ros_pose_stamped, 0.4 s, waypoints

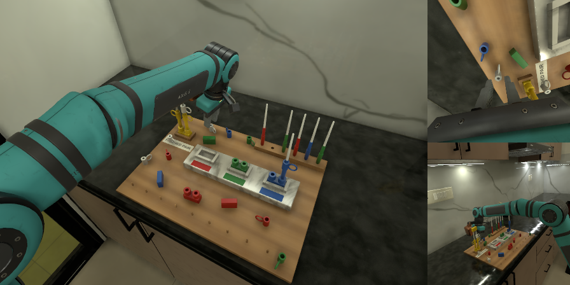R 867 -208 56, 9 19 -98, -90 43 0, 26. Camera 286 -381 587, 66 19 -72, 22 -97 -6
pose: {position: {x: 0.8674, y: -0.2083, z: 0.0560}, orientation: {x: -0.530, y: 0.842, z: 0.055, w: 0.089}}
gripper: {position: 0.0257}

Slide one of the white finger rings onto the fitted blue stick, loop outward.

pose: {position: {x: 0.8676, y: -0.2083, z: 0.0329}, orientation: {x: -0.530, y: 0.842, z: 0.055, w: 0.089}}
